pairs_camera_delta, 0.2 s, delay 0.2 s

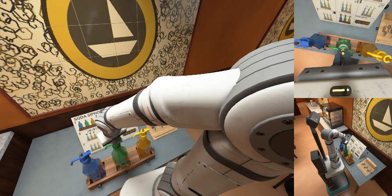R -162 207 538, -17 60 78, 77 -42 49, 9. Base. Camera 1578, 0 -76 -65

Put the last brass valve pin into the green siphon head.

position x=+0 y=+4 z=+4 grip=-3 | base forward=+0 left=+0 turn_left=+0.0
